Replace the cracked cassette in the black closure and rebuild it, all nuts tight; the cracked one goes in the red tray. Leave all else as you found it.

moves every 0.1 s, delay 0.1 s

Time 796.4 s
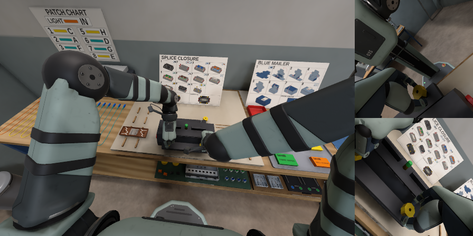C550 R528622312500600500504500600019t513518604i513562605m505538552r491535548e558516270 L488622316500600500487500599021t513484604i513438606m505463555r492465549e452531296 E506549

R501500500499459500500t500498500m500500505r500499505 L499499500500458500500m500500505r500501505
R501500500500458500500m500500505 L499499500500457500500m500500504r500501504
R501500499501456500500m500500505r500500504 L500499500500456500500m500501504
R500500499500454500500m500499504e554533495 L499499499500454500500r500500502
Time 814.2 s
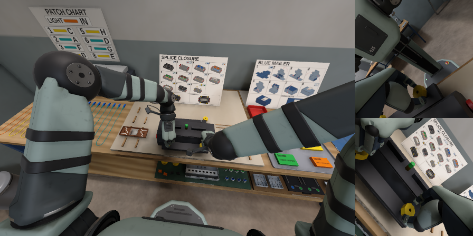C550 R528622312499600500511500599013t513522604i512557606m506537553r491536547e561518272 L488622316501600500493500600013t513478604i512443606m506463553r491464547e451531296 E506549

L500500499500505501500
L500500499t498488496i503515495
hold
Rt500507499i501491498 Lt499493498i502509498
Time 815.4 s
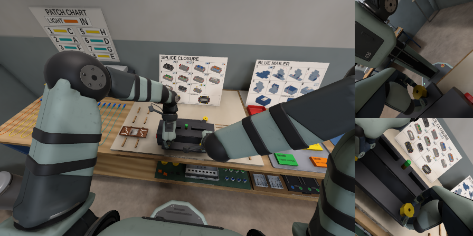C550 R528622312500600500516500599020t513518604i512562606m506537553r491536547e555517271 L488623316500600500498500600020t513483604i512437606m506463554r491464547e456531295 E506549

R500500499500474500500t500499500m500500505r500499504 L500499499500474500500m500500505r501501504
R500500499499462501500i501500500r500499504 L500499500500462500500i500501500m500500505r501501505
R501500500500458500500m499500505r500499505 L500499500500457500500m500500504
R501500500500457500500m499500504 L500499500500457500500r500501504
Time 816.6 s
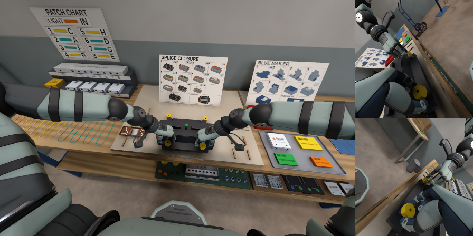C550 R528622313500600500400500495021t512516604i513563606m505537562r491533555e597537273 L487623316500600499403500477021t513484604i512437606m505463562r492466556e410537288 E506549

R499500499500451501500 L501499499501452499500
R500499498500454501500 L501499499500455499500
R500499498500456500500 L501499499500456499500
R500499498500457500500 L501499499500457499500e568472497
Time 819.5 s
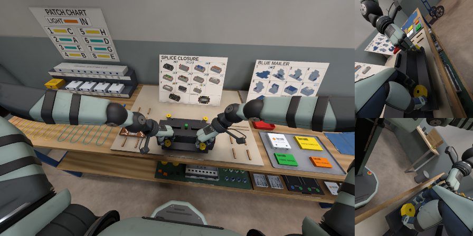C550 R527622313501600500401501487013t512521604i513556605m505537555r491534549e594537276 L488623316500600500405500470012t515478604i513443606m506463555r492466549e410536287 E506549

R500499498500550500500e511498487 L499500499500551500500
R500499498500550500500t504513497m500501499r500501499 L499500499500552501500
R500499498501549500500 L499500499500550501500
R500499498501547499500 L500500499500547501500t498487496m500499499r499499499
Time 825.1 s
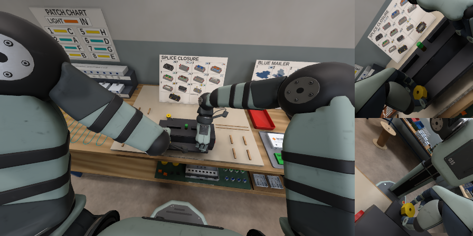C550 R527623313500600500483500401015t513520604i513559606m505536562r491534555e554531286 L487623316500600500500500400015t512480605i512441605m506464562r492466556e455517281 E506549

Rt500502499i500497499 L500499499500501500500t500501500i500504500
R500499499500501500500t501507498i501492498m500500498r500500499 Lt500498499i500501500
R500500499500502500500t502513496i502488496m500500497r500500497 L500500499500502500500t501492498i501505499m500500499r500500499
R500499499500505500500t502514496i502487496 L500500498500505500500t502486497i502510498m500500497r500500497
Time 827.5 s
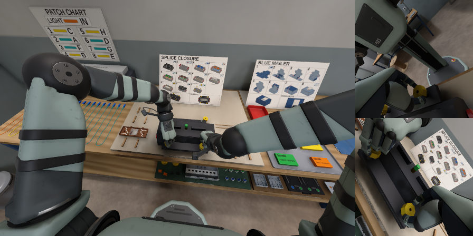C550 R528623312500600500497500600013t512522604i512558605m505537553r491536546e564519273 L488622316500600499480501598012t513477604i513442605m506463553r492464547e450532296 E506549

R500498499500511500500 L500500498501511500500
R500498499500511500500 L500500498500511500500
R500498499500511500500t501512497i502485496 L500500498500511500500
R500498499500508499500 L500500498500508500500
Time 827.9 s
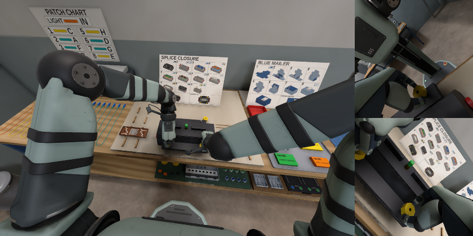C550 R528623312500600500514500599013t513522604i512557605m505537553r491536546e557518272 L487622316500600500496500600012t512478604i513443605m506463553r492464547e456530295 E506549

hold
L500500498500501501500
hold
R500498498
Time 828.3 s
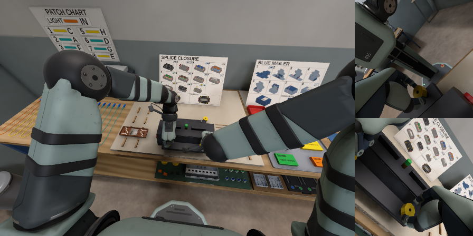C550 R528623312500600500519500598013t512522604i512557605m505537553r491536546e555518272 L487622316500600500501500600012t512478604i513443605m506463553r492464547e457530295 E506549

hold
Rt501509498i502490498 Lt500490498i501509498
Rt500503499i500497499 Lt500497499i500503499
Rt500499500i500500499 Lt500501500i500499500
Ri500501500 L500500499
Rt500499500 L500500499500499500500i500499500
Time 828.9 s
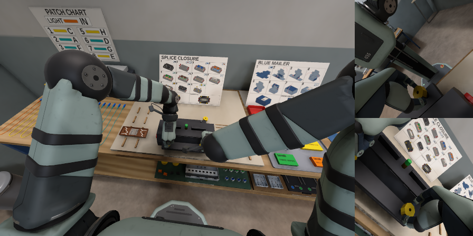C550 R528623312500600500519500598015t512521604i512558605m505537553r491536546e555518272 L487622316500600500501500600015t512480605i512442605m506463553r492464547e457530295 E506549

R499499499500499500500t500499500 Lt500501500i500499500
Rt500497500i500502500 L500499499500499499500t500503500i500496500
R500500499500497500500t500497500i500503500 L500499499500497499500i500497500
R500500499500492500500i500502500 L500499499500492500500t500503500m500500501r500500501
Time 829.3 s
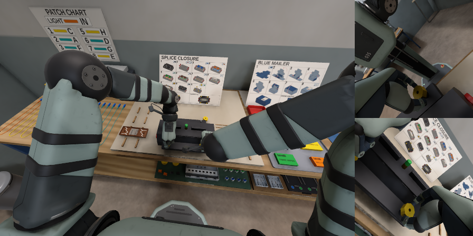C550 R528622312500600500517500598018t512519604i512560605m505537553r491536546e556518272 L487622316500600500500500600018t512482605i512439605m506463553r492464547e456531295 E506549

R500500499500478501500t500498500m500499504r500499504 L500500500500478500500m500501505r500501504
R500500499500465500500m500500505 L500500500500465500500t501501500m500500505r500502505e452509509
R501500499500459500500m500500506r500499504 L500499500500458500500m499500505r500502506
R500500499500457500500m500500505r500499505e577533494 L499498500500457500500m499500505
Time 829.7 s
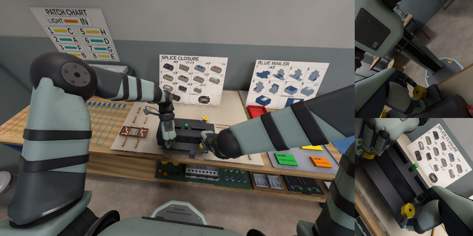C550 R528623312500600500481500598020t512517604i512562605m505537557r491535550e577522272 L488623316500600500464500593020t512484605i512438605m506463557r492466551e439533298 E506549

R500500499500455500500m500500504 L499498499500456500500r500500503
R500500499500453500500m500500502r500499504 L499498499500454500500m500500502r500500502
R500499499500450500500m500500502 L499499499500451500500m500500501
R499499500500449500500 L499499500500450499500
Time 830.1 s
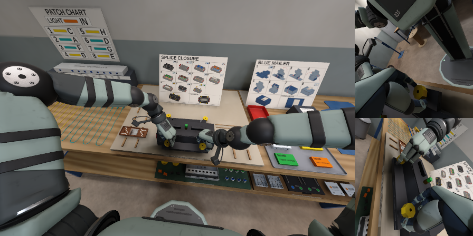C550 R527622312500600499432501573020t512516604i512562605m505537561r491534554e596533270 L487622316499600500420500559020t513484605i513438605m505464561r492466555e423536295 E506549

R499500500501449501500 L498499500500449499500m500500501e467505484
R499500499500448501500 L498499500500449499500
R500500499500448500500 L499499499501449500500
R500500499500449500500 L500499499501449500500
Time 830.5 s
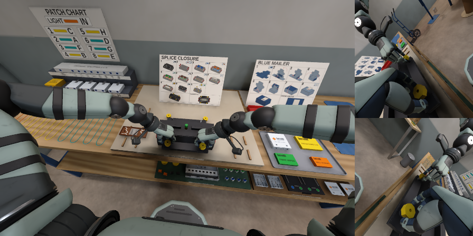C550 R527622313500600500400500508020t512516604i512562605m505536562r491533556e598538273 L487622316500600499400500491020t513484605i513438605m505464562r492466555e410537288 E506549

R500500498500451500500 L500499499500451500500
R500499498500453500500 L501499499500453499500e537476502
R500499499500455500500 L501499498501455499500
R500499499500456500500 L502499498500457499500
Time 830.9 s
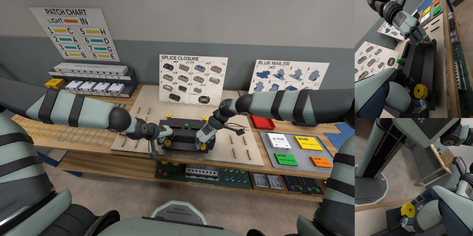C550 R527623313500600500419500441020t512516604i512562605m505536562r491533556e583535282 L487623316500600499431499428020t513484605i513438605m505464562r492466555e418529286 E506549

R500499498500458500500 L502499498500458499500
R500499498500461500500 L502499498500460500500
R500499498500466500500 L501500498500465500500
R500499499500479500500 L500500498500478499500
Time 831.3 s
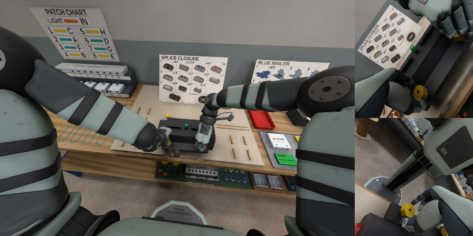C550 R527622312500600500468500405020t512516604i512562605m505536562r491533556e561532286 L487622316500600500484500401020t513484605i513438605m505464562r492466555e447518283 E506549

R499500500500492500500 L500500499500491499500
L500499499500498500500
R500500499
L500499499
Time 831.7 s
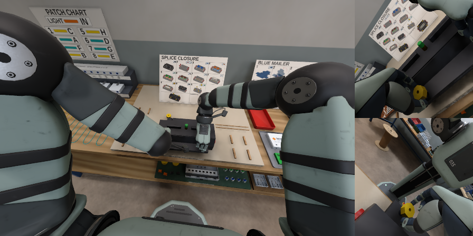C550 R527623313500600499486499401020t512516604i512562605m505536562r491533556e554531286 L487622316500600500504500400020t513484605i513438605m505464562r492466555e456517281 E506549

hold
Rt500503500i500496500 L500500499t500496500i500502501
Rt500504500i500494500 Lt500494500i500504501
Rt500504500 Li500505500
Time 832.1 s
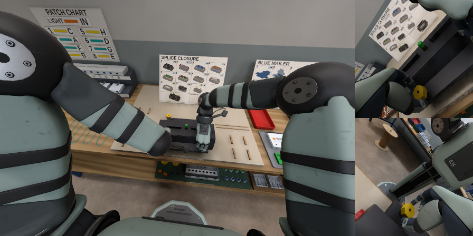C550 R527623313500600500486500401018t512518604i512560605m505536562r491533556e554531286 L487622316500600500504500400018t513482605i513438606m505464562r492466555e456517281 E506549

Rt500504501i500494500 L500500499500501500500t500495500i500507500
R500500499501501500500i500499499 Lt500500499
Rt501506499i501492498m500500499r500500499 L500500499500501500500t500493498i501509498m500500499
R500500499500502500500t502513496i503484495m500500497r500500498 L500500499500501500500t501484496i502516495m500500498r500500498
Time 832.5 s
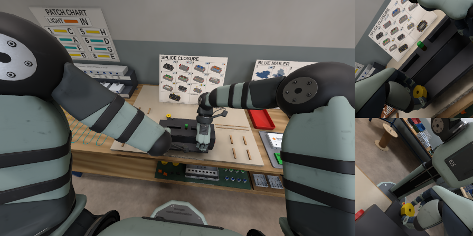C550 R527623313500600500486500401015t512520605i512558606m505536562r491533556e554531286 L487623316500600500503500400014t513479605i512442606m505464562r492466555e455517281 E506549

R500499499500502500500t502520493i504477492r500500497 L500500499500502500500t502478493i503522492m500500497
R500499499500508500500m500500497 L500500499500508500500m500500497r500500497
R500499499500518500500t502520493i503478492m500500497r500500498 L500500499500518500500t502477492i504522492m500500497
R501499499500527500500r500500498 L500499500500527500500t502478493m500500497r500500498e452510514
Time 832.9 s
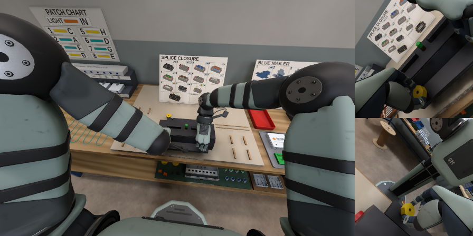C550 R527623313500600500480500402012t512522604i514556605m506537559r491533553e556531286 L487623316500600500498500400012t513478604i512443605m505464559r492466553e453517282 E506549

R501499499500532500500m500500497r500500498 L499499500501532500500r500500498
R500499499500534500500 L499499500501534500500t501478493m500500497r500500498
R500499499500535500500t505521493m500500497r500501498 L499499500501534500500
R500499499500535500500e541510489 L499499500500535501500m500500498r500500498
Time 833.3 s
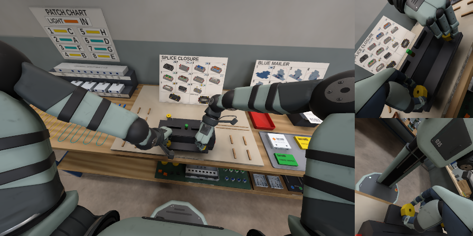C550 R527623312500600500436500423012t511521604i513556605m506537556r491534551e576534284 L487623316500600500450500413012t514478604i513444606m505464555r492466550e425526287 E506549

R500499499500535500500 L499499500500535501500
R501499499500535500500m500501498r500501498 L500500500500535500500m500499498r500499498
R501499499500534500500 L499500500500535500500
R501499499500534500500 L499499500500535500500
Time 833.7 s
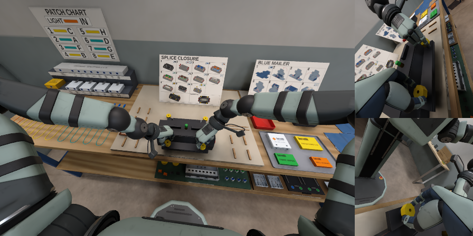C550 R527622313500600500409500459012t512521604i513556605m506537554r491535549e588536280 L487623316500600500418500442012t514478604i513444606m505463554r492466548e413533286 E506549

R501499499500534500500 L500500500500535501500
R501499498500535499500 L500500500500536501500r500499499e502509509
R501499498500535499500 L500500500500536500500
R500499498500530500500 L499500500500531500500
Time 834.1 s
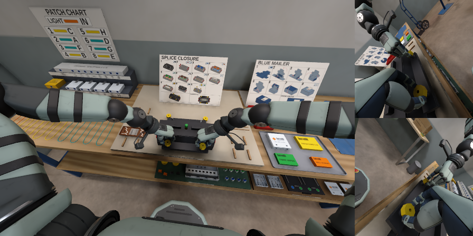C550 R527622313500600500400500507013t512522604i513556605m506538552r491535548e597537273 L488623316500600500401500490012t514477604i513443606m505463553r492465547e410537288 E506549

R500499498501522500500 L499500500500522501500
R501499498501515500500e503500497 L500500500500515501500
R500499498500511499500 L500500499500512500500
R500499498500511499500 L500500499500511500500
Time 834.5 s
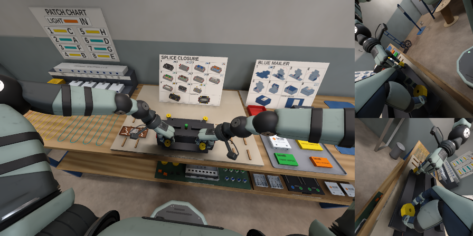C550 R527622313499600500410499543013t511522604i513556605m506538552r491535548e600537270 L488623316501600500403501526012t514477604i513443606m505463553r492464547e414538292 E506549

R500499498500511499500 L500500500500511501500
R500499498500515500500 L500500499500516501500
R500499498500524500500 L500500499500525501500
R500499498500531499500t506520493r500501499 L500500499500532501500t498479493r500499500
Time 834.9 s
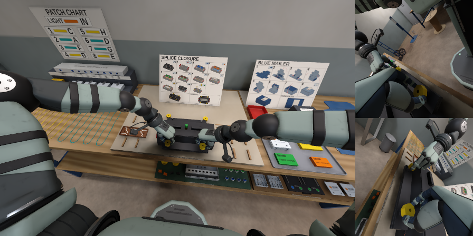C550 R527623313499600500418499557013t511522604i513556605m506538552r491535548e599536269 L488623316501600500409501541012t514477604i513443606m505463553r492464547e418537293 E506549

R500499498500534499500 L500500499500535501500
R500498498500530499500 L500500499500531501500
R500498498500522499500 L500500499500522501500
R500499499500500500500 L500499499500500500500
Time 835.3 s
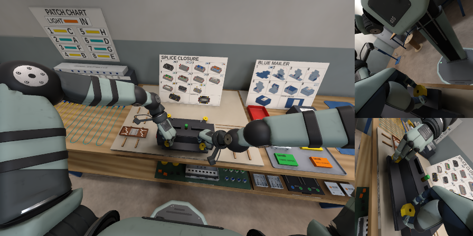C550 R527623313499600500451500587013t511522604i513556605m506538552r491536547e589528271 L488623316501600500437501577012t515477604i513443606m505463553r492463547e431535297 E506549

hold
hold
hold
hold
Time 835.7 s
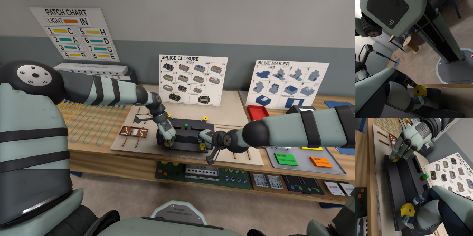C550 R528623313499600500451499587013t512521604i513556605m506538552r491536547e589528271 L488623316501600500437501577012t513477604i513443606m505463553r492463547e430535297 E506549

Rt506520494i503480493 Lt499480493i503522492
Rt503510498i501490498 Lt499490497i501511497
Rt499500500i499500500 Lt501500500i501500500
R499499498t500499500i499500500 Lt500501500i501499500
Ri500500499
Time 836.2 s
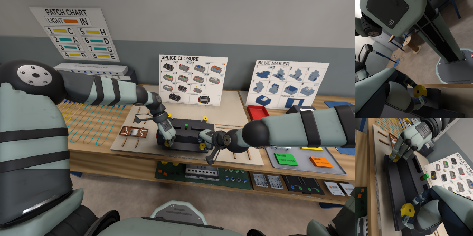C550 R527623313499600500451500587015t511520604i513558606m506538552r491536547e589528271 L488623316501600500437501577014t514479605i513441606m505463553r492463547e431535297 E506549

Rt501499500i501500500 Lt499501500i500499500
Ri500501500 Lt499501500
Rt500495500i500504500m500500501r500500501 Lt499505500i500495500m500500501r500500501
Rt500496500i499505500m500499505r500499504 Li500496500m500501505r500501504
Rt500498500i499503500r500499504 Li500498500m500502506r500503505
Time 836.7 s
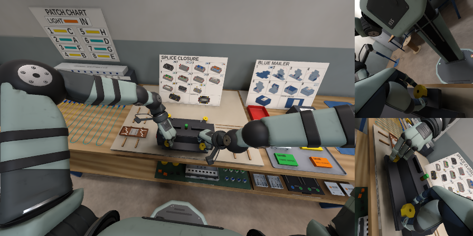C550 R527623313499600500451500587019t512517604i513561606m506538553r491536547e589528271 L488623316501600500437501577019t513482605i513438606m505463553r492464547e431535297 E506549

Rm500500505r500499504 Li500501500m500501506r500502506
R500500499500499500500t501500500m500500505r500499504 L499500498500499500500m500500505
R500500499500497499500r500499504 L500501498500497501500r500500503
R500500499500486499500m500500503 L500500499500486501500m500499502
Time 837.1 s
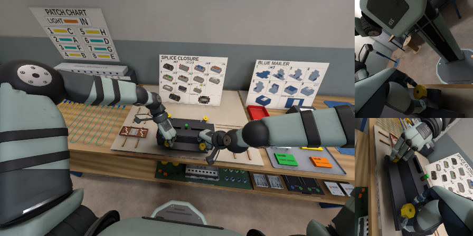C550 R528623313500600500449500586021t512516604i512563606m506537561r491534553e589528271 L488623316500600500435500576021t513484605i513438606m505464561r492466554e430535297 E506549

R500500499500472500500 L500500499500472500500
R500500499500461501500r500500501 L499499499500460500500r500500501
R500499499500454500500 L499499499500454500500
R500499499500452500500 L498499500501453499500
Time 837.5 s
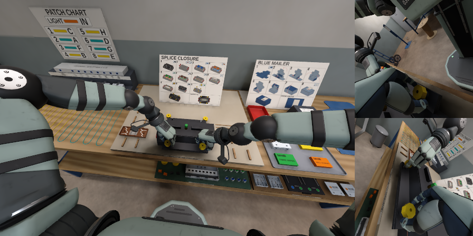C550 R527623313500600500418500558021t513516604i512563606m506537562r491534555e597533269 L488623316500600500409500542021t513484605i513438606m505463562r492466555e421536294 E506549

R499500499500451500500 L498499500501452499500e473503485
R499500499500451500500 L499499499500452500500
R499500499500451501500 L499499499500452500500
R500500499500456501500 L500499499500456499500
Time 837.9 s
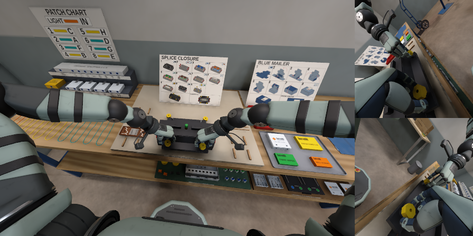C550 R527623313500600500400500491021t513516604i512563606m506537562r491534555e596537274 L487623316500600500403499475021t513484605i513438606m505463562r492466556e410537288 E506549

R500500498500463500500 L501499499500463499500
R500499499500475500500 L501498499501475499500
R500499499500489500500 L500499499501489500500
R500499499500497500500 L500499499500497500500
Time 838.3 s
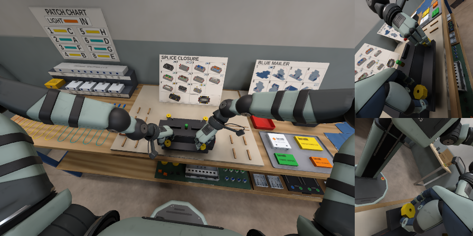C550 R527623313500600500415500447021t513516604i512563606m506537562r491534555e585535281 L487623316501600500425501434021t513484605i513438606m505463562r492466556e415531286 E506549

hold
hold
L500500499
L501500498500501500500
hold
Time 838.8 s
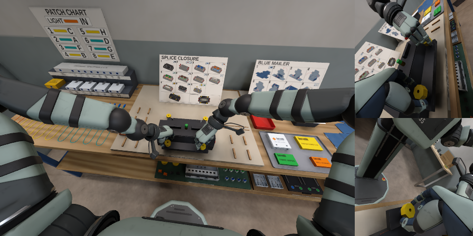C550 R527623313500600500415500447021t513516604i512563606m506537562r491534555e584535281 L487623316500600500425500434021t513484605i513438606m505463562r492466556e415531286 E506549

hold
L500500499
R501499499500499500500
R501499499500498500500
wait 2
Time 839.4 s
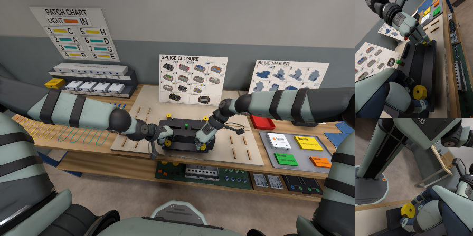C550 R527623313500600500416500446021t513516604i512563606m506537562r491534555e583535281 L487623316500600500425500434021t513484605i513438606m505463562r492466556e415531286 E506549

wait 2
Rt500503500i500495499 Lt500496500i500505500
R500499499t500504500i500493499 Lt500495500i500507500
Rt500504500i500494500 Lt500495500i500507500
Rt500504500i500498500 Lt500495500i500503500
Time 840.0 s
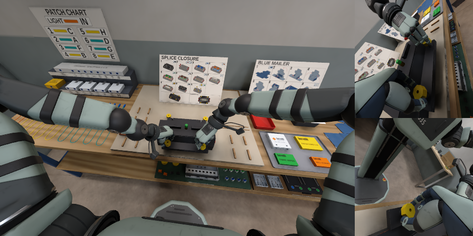C550 R527622313500600500416500445015t513520604i512558605m506537562r491534555e583535281 L488623316500600500425500434015t513480605i513442606m505463562r492466556e415531286 E506549

Rt500503500i501501500 Lt500499500i500504499
Rt500504500i501493499 Lt501487497i502517495m500500499r500500499
Rt501516495i503480494m500500498r500500498 Lt502475491i504528489m500500497r500500497
Rt503528489i505469487m500500497 Lt503466485i506535482
Rt504531486i506467484r500500498 Lm500500497
Rt503532486i506467483m500500497r500500498 Li506535482m500500497r500500498
R501499499500503500500r500500498e505504500 L500499499500503500500t504467485r500500498
R500499499500509500500m500500497r500500498 L500499499500509500500m500500497r500500498
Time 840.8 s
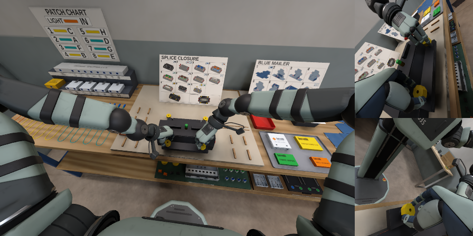C550 R527622313500600500416500445012t513523604i513556605m506537559r491534553e583535281 L488623316500600500425500434011t513478604i513444606m505463558r492466552e415531286 E506549

R500499499500512500500r500500498 L500499499500513501500
R500499499500513500500 L500499499500513501500m500500498r500500498
R500499500500512500500t506532485m500500498r500501498 L500499499500512500500m500500498e491509502
R500499500501511500500 L500499498500511499500
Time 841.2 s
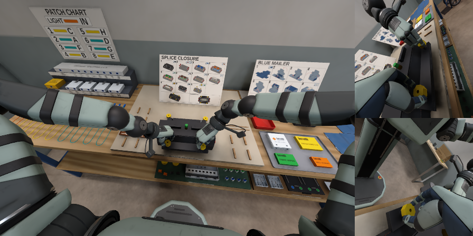C550 R528622312500600500409500458011t510523604i513556605m506537556r491534550e588536279 L487623316500600500416500446011t516477604i512444606m505463555r492466550e413533286 E506549

R500499500501510500500 L500499498500510500500t499467485m500499498r500499498
R500499500500508500500t509532486i505467484m500501498r500501498 L501499498500508500500
R501499500500507500500 L501500498500507500500
L500499498500505500500
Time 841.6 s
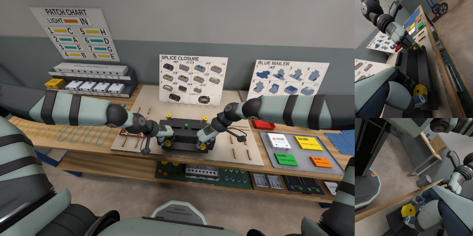C550 R527622312500600499404500472011t508523604i514556605m506538553r491536548e591537277 L487623316500600500409500459012t517477604i512444606m505462553r492465548e410536287 E506549

R501499500501503500500t512532485 L500499498500503500500t497468485r500499499
R500499501501503500500 L500500498500503500500
R500499501500504500500
R501499500500503499500 L500499498500503500500
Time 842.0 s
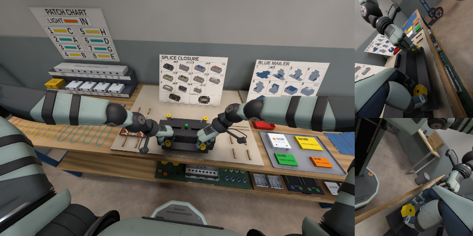C550 R528622312500600500403500476012t509523604i514556605m506538553r491536547e592537277 L488623316500600500407500463011t517477604i512444606m505462552r492464547e409536287 E506549

R501499500501503499500 L500499498500503500500
R501499500501503500500 L500499498500503500500
R501499500500503500500t511532485
R501500500500503500500 L501500498500503501500
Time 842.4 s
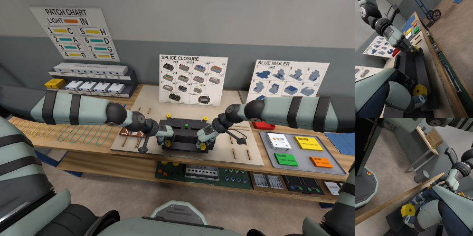C550 R528622313500600500402500479012t510523604i514556605m506538553r491536547e593537276 L488623316501600500406501466011t516477604i512444606m505462552r492464547e409536287 E506549

R501499500500503500500 L500499498500503500500t496468485i507536481
R501499500500503500500t512533485 L500499498500503500500
R501499500501503500500 L500500498500503500500
R501499500501503499500 L500499498500503500500
